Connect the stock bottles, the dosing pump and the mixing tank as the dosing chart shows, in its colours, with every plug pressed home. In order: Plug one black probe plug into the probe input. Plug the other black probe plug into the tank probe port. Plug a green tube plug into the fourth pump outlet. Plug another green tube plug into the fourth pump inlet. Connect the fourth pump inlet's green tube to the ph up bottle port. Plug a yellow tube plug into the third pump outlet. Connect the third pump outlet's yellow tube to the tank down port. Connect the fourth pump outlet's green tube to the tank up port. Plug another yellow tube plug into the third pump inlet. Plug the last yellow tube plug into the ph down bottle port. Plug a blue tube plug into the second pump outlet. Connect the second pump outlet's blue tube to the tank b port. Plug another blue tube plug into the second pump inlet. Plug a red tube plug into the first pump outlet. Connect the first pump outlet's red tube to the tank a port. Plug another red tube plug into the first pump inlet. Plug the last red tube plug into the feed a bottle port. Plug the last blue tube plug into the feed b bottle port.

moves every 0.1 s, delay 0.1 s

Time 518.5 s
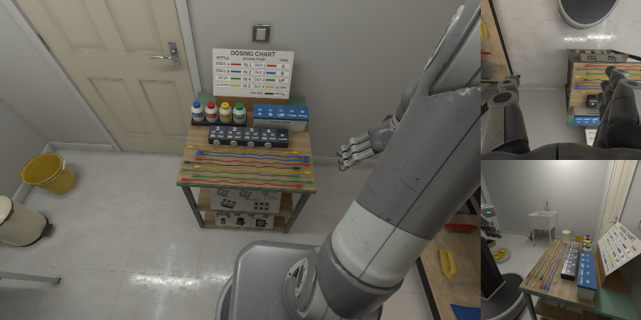C557 R606663357500600500401500510152t500408676i530590678m500590678r470590678e557530300 E506557

hold
Ri500503499r500503499
Ri500513494r500513494
Ri500520490r500520490
Ri500528483r500528483
Ri500522485r500522485
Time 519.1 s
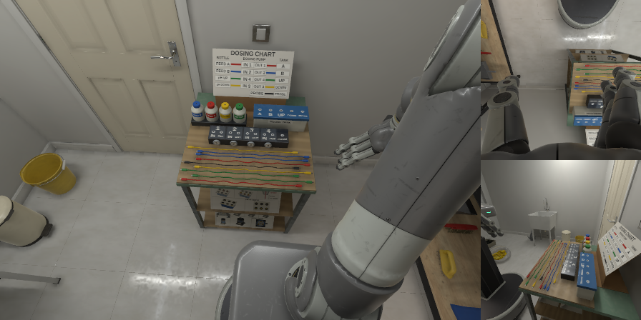C557 R606663357500600500401500510152t500408676i530605671m500590678r470605671e557530300 E506557

Ri500512490r500512490
Ri500506494r500506494
Ri500504496r500504496
Rt500501500i500505495m500499500r500505495
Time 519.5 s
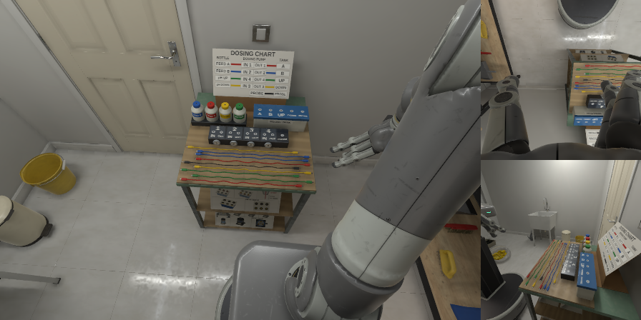C557 R606663357500600500401500510152t500407676i530620661m500590678r470620661e557530300 E506557

Rt500509500m500491500
R500499500t500512500m500488500
Rt500511500m500489500
Rt500509499m500490499
Rt500508499m500489499
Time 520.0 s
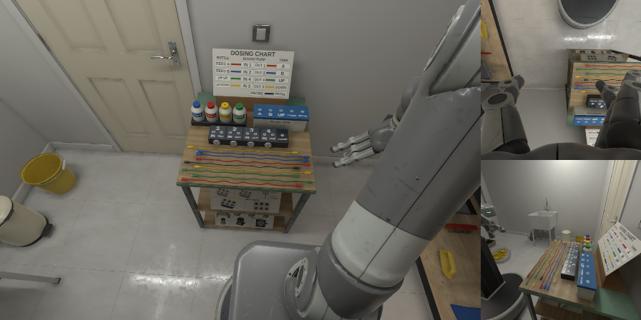C557 R607662357500600500401500510136t500418676i530619662m500578679r470619662e557530300 E506557

Rt500507499m500489499
Rt500506500m500488500
Rt500507500m500487500
Rt500508500m500487500
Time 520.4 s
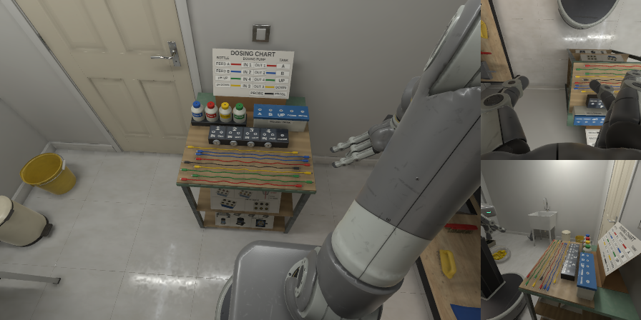C557 R607662357500600500401500510112t500427676i530619662m500563678r470619662e557530300 E506557

Rt500509500m500488500
R500499500t500509500m500488497
Rt500509500m500488492e499503497
Rt500509500m500487487e498505495
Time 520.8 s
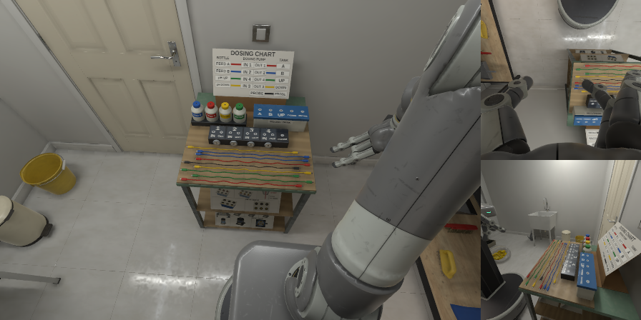C557 R606662357500600500401500510091t500435676i530619662m500550677r470619662e557530300 E506557

Rt500510500m500487486e497507494
R500499500t500510500m500489490e496509493
Rt500510498m500490495e496511491
Rt500511491m500491498e496513491
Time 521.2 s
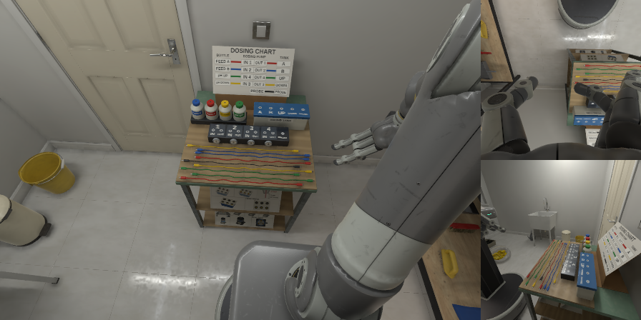C557 R607658357500600500401500510064t500445676i530619662m500533662r470619662e556528297 E506557

Rt500512487m500488499e496514491
Rt500512484m500495500e496515490
Rt500512489m500495500e496516490
Rt500509494m500497500e496517491
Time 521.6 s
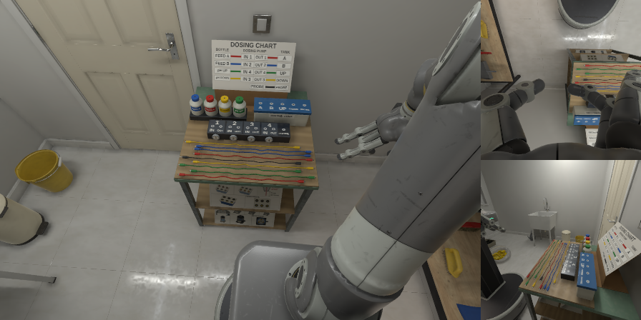C557 R607650357500600500401500510037t500461664i530619662m500521660r470619662e554526293 E506557

Rt500507498e496517491
Rt500505500e497517491
Rt500505501e497517492
Rt500506500e497516494
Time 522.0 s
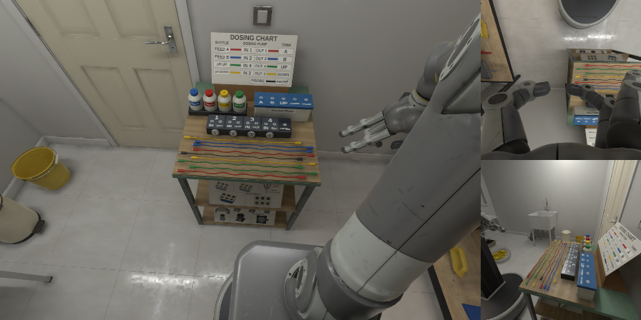C557 R607640357500600500401500510025t500470657i530619662m500519660r470619662e552524289 E506557

Rt500506500e498513495
R500501500t500505500e499511496
Rt500505500e499509497
Rt500501499i500505496m500497499r500505496
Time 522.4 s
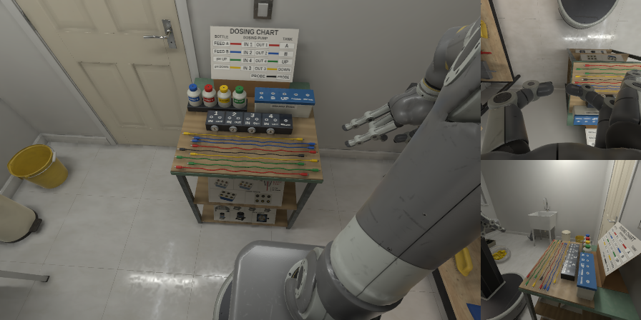C557 R607634357500600500401500510019t500476658i530619662m500518660r470619662e551524286 E506557

Rt500502500i500505495m500499500r500505495e499504499
Rt500501499i500504496m500497499r500504496
Rt500501500i500504496m500500501r500504496
Rt500501500m500501500
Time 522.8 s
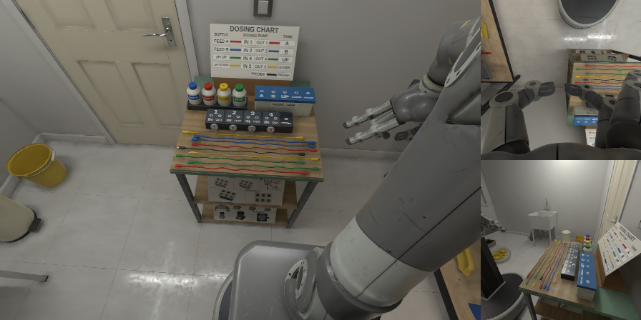C557 R607631357500600500401500510014t500479658i530620661m500516659r470620661e551523285 E506557

Ri500505496r500505496
Rt500501500m500501500
Ri500505496r500505496 B500500501
Ri500502498r500502498 B500500506
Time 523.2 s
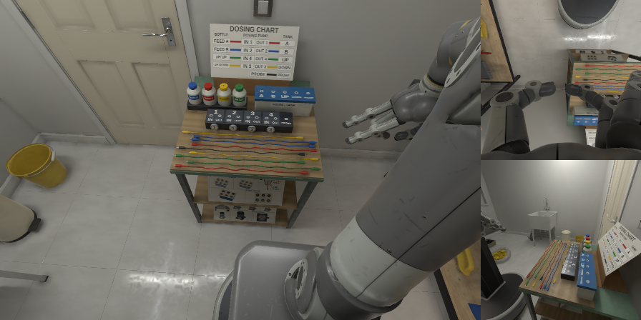C557 R607632357500600500401500510015t500479658i530624658m500518660r470624658e551523285 E506557

B500500515
Ri500501499r500501499 B500500524
R499500500i500503497r500503497 B500500532
R499500500i500503497r500503497 B500500540
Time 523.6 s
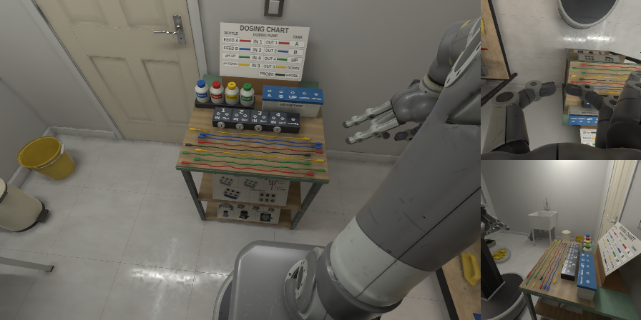C557 R607632357500600500401500510015t500479658i530622659m500518660r470622659e551523285 E506557

B500500547
R499500501i500503497r500503497 B500500554
B500500560
B500500565
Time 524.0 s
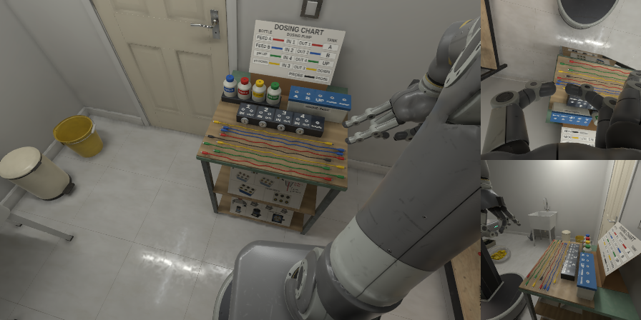C557 R606632358500600500401500510015t500479658i530622659m500518660r470622659e552523285 E506557

B500500570
B500500574
B500500577
B500500580
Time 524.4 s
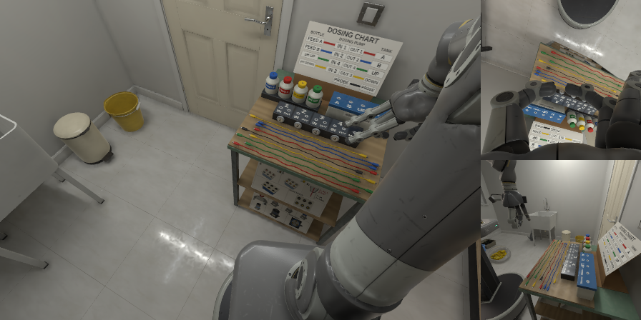C557 R606632358500600500401500510015t500479658i530622659m500518660r470622659e551523285 E506557

R499500500 B500500581
B500500581
B500500580
B500500579
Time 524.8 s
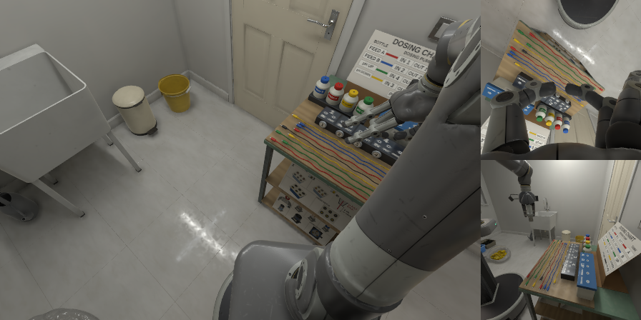C557 R606632358500600500401500510015t500479658i530622659m500518660r470622659e552523285 E506557

B500500576
B500500573
B500500569
B500500564
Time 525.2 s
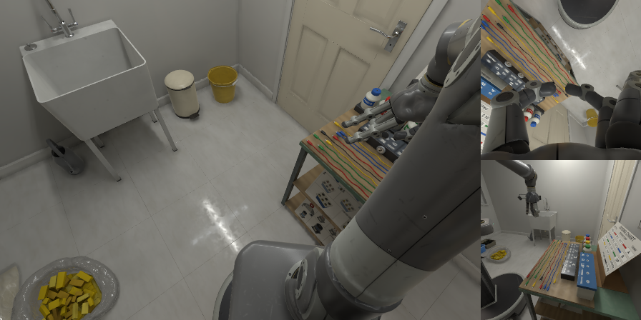C557 R606632358500600500401500510015t500479658i530622659m500518660r470622659e551523285 E506557

R501500499 B500500558
B500500551
B500500544
B500500537
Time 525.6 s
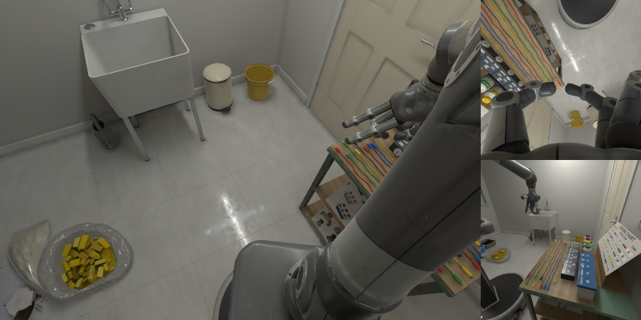C557 R606632357500600500401500510015t500479658i530622659m500518660r470622659e551523285 E506557

B500500529
R501500500 B500500520
B500500512
R501500499 B502500504
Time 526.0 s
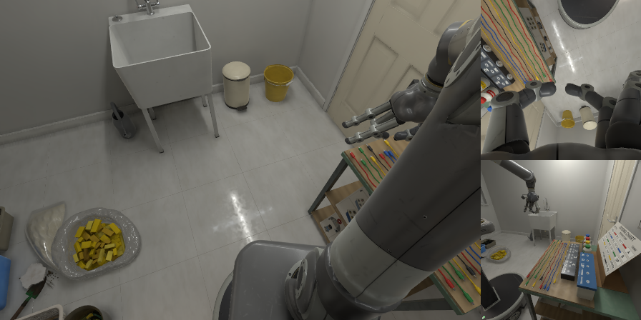C557 R606632357500600500401500510015t500479658i530622659m500518660r470622659e551523285 E506557

B509500500
B521500499
B534500500
B545500500
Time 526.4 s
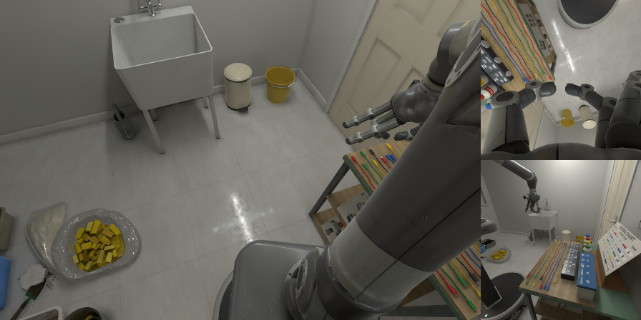C556 R606631357500600500401500510015t500479658i530622659m500518660r470622659e551523286 E506557

B553500499
B558500499
B561500500
B561500500
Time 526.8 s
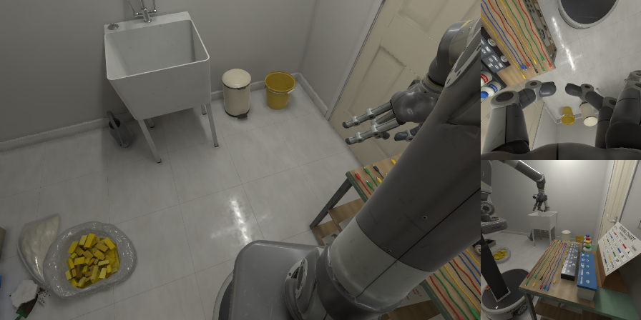C557 R606632357500600500401500510015t500479658i530622659m500518660r470622659e551523285 E506557

B557500500
B550500500
B541500500
R500499499 B529500500
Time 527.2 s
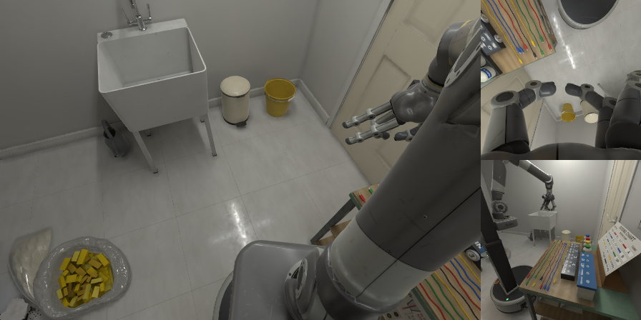C557 R606632357500600500401500510015t500479658i530622659m500518660r470622659e551523283 E506557

B516500500
B505500498
B500500491
B499500481
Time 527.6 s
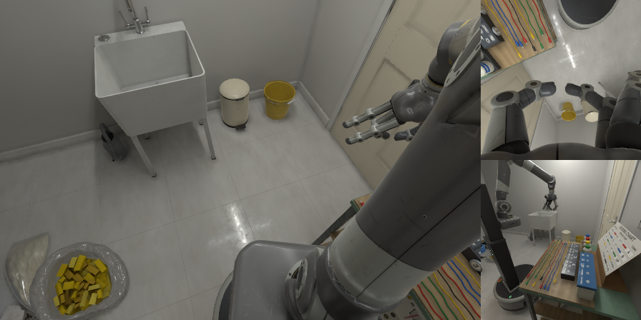C557 R606632357500600500401500510015t500479658i530622659m500518660r470622659e551523286 E506557

B500500470
R501500500 B500500460
R501500499 B500500451
R501500499 B500500444
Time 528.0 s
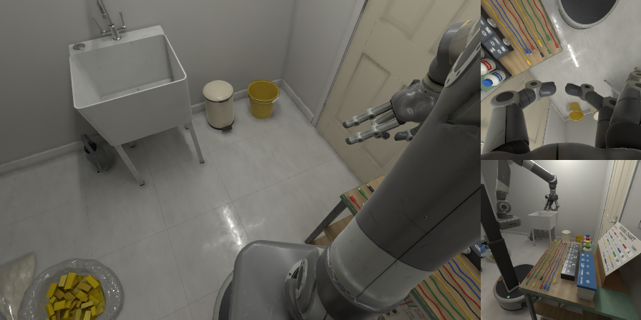C557 R607632357500600500401500510015t500479658i530622659m500518660r470622659e550523285 E506557

B500500437
R501500500 B500500431
B500500426
B500500423
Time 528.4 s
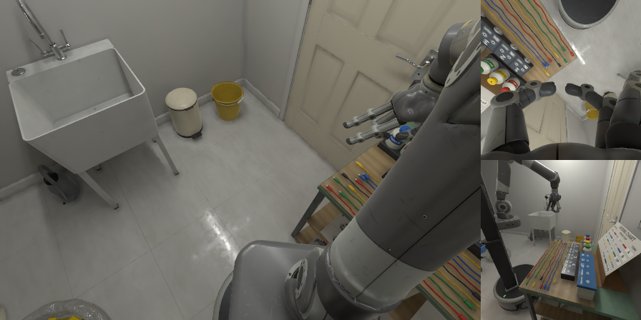C557 R607632357500600500401500510015t500479658i530622659m500518660r470622659e550523286 E506557

B500500422
B500500422
B500500424
B500500427
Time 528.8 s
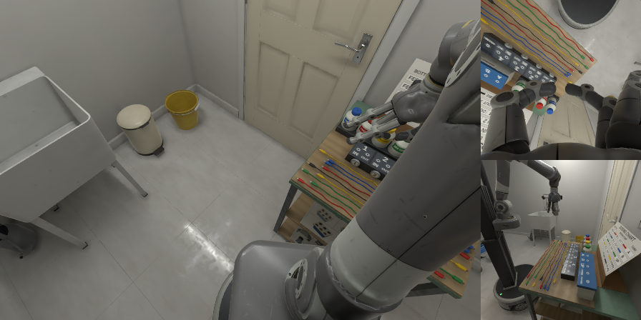C557 R607632357500600500401500510015t500479658i530622659m500518660r470622659e550523286 E506557

B500500431
B500500436
B500500443
B500500451
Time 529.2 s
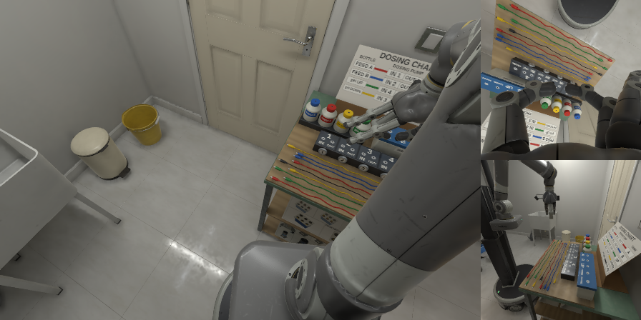C557 R607632357500600500401500510015t500479658i530622659m500518660r470622659e551523285 E506557

R499500500 B500500460
B500500470
B500500480
R499500501 B500500490
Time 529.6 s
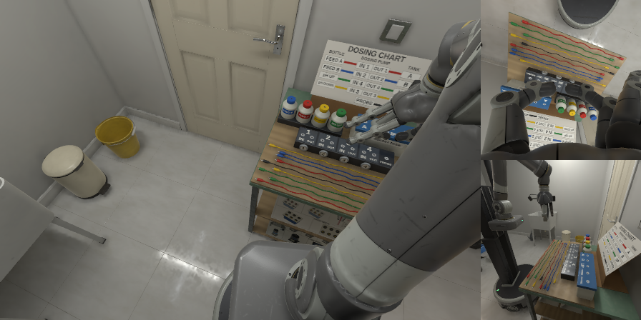C557 R607632357500600500401500510015t500479658i530622659m500518660r470622659e551523285 E506557

hold
hold
hold
hold
E488498
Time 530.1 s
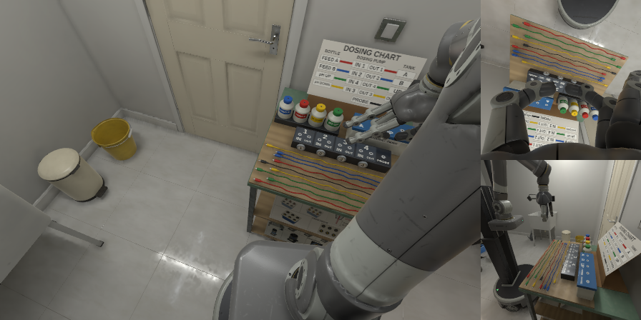C557 R607632357500600500401500510015t500479658i530622659m500518660r470622659e551523285 E506557

E462492
E429486
E404481
E396480
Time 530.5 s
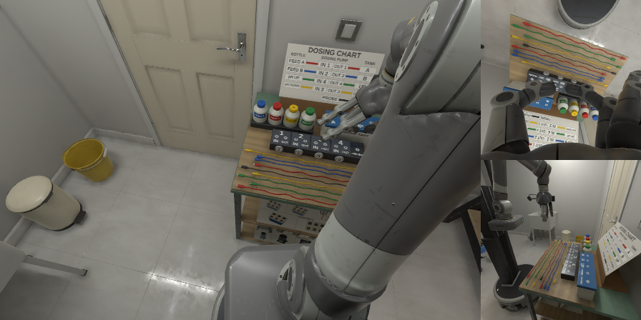C554 R573632379500600500401500486015t500479658i530622659m500518660r470622659e537524296 E492554

E409482
E439488
hold
hold
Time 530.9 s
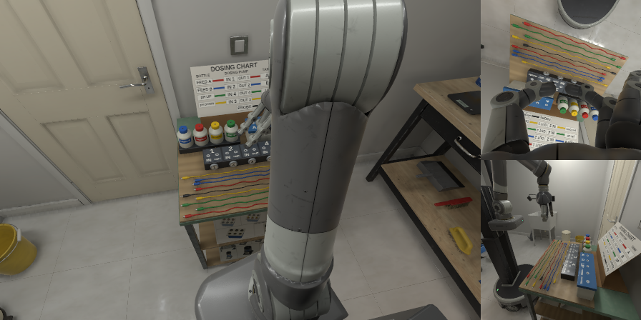C550 R526633395500600500410500457015t500479658i530622659m500518660r470622659e516525304 E474551

hold
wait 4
R501500500
R502501501500501500500
R503503502500503499500
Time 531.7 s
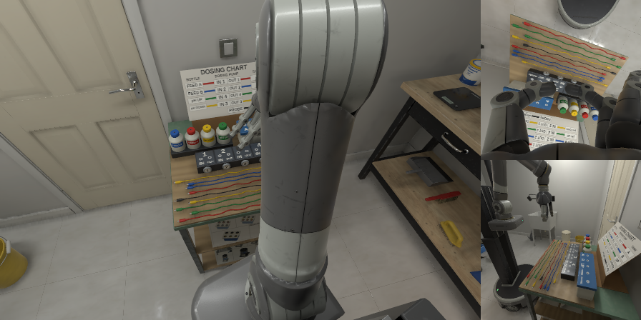C550 R522634395500600500411500454015t500479658i530622659m500518660r470622659e514525305 E472550

R504504503500505499500
R505506503500507499500
R507508504500508498500
R508509505500509497500e502503509
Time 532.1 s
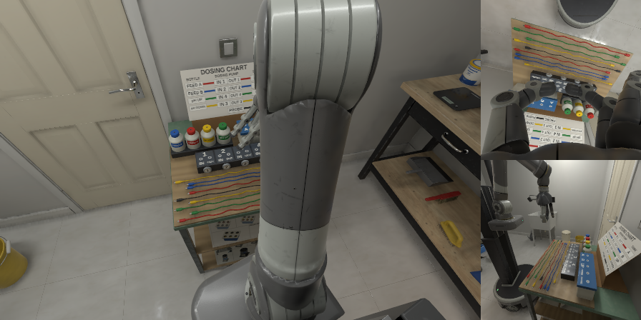C550 R524635396501600500408501461015t500479658i530622659m500518660r470622659e514526307 E472550

R509510506500511497500e503503510
R512512506500513497500e501504511
R513513507501514497500e501505512
R513514508501515497500e502505513
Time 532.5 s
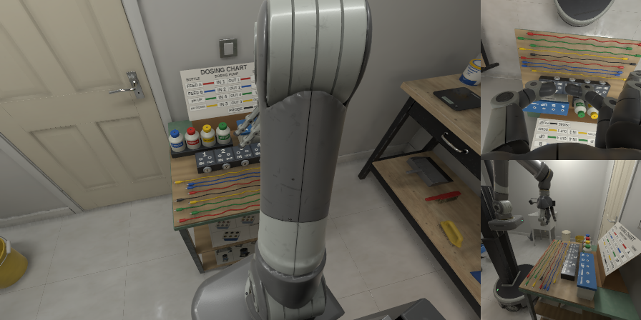C550 R528640399506600499403505477015t500479658i530622659m500518660r470622659e514527311 E472550

R514516508501516497500e503506515
R516518508501517496500e503506515
R516519507502518496500e504507516
R516520508502519496500e505508516
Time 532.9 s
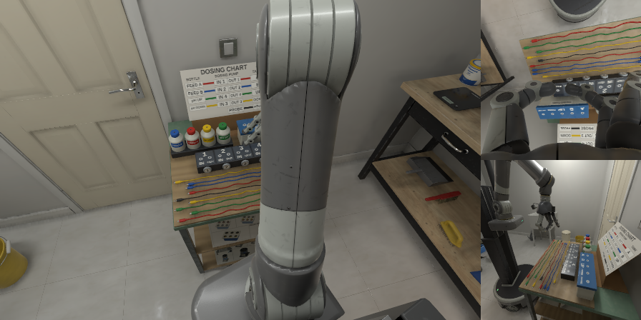C550 R535648403511599498401511506015t500479658i530622659m500518660r470622659e516531320 E472550

R517521508502520497500e506509517
R517522508503520497500e507509516
R517522507503520497500e508509516
R517523505503520497500e509510516
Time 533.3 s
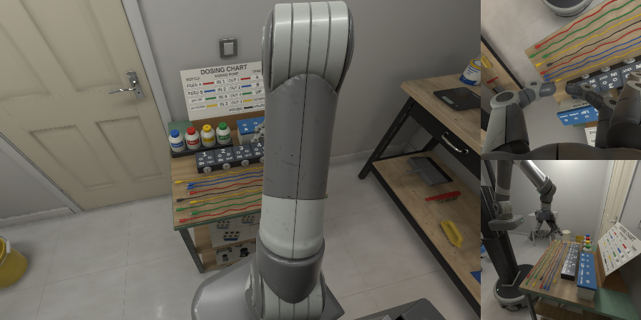C550 R542657406515599497407515533015t500479658i530622659m500518660r470622659e518534326 E472550

R518524506504521497500e510511516
R517525506504521497500e511511516
R517525505504521498500e512511516
R516525504504521498500e513512515
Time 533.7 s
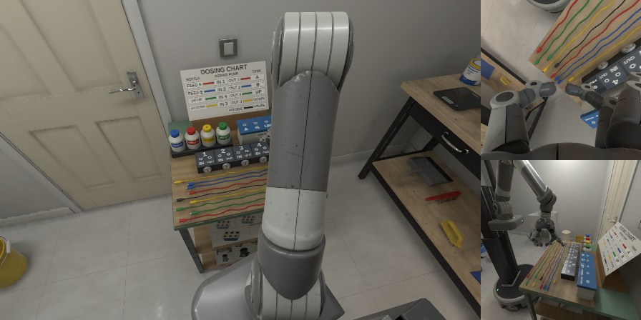C550 R550667408518598496423517562015t500479658i530622659m500518660r470622659e523540334 E472550

R515525503504520498500e513512513
R514525503505520499500e513512512
R513524503505520500500e514512512
R513523502504519500500e514512511
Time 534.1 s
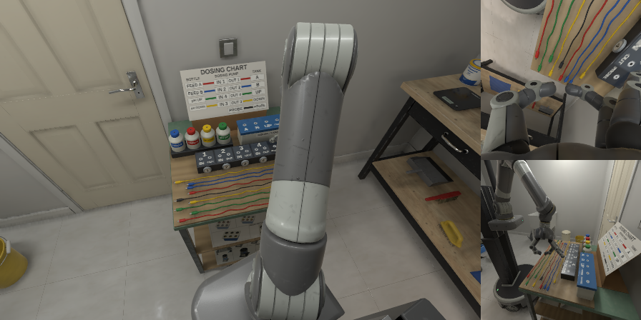C550 R557679410519598496447514584015t500479658i530622659m500518660r470622659e529545341 E472550

R511523502504518500500e514512510
R510522501504517500500e514512508
R510520500504516500500e513511507
R509519500504515500500e512510507
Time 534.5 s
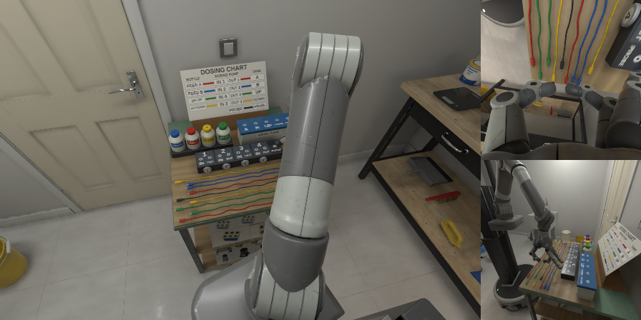C550 R562689411518598496474509596015t500479658i530622659m500518660r470622659e535551345 E472550

R507518500504514500500e512509506
R506516501503513500500e512509505
R506514500503512501500e510509504
R505513500503510501500e509507503
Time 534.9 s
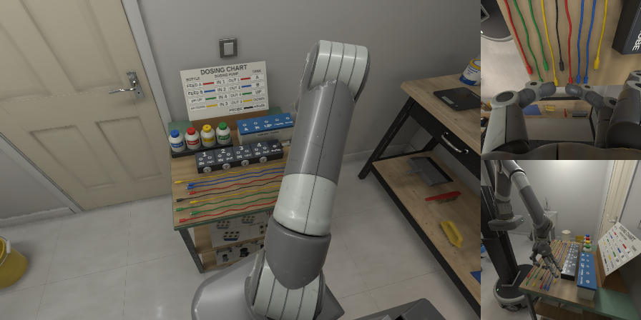C550 R565697411517598497496504600015t500479658i530622659m500518660r470622659e540556348 E472550

R503511499502509501500e508506503
R503509500502507500500e506505502
R503507499501505500500e505504502
R502505499501504501500e504503501
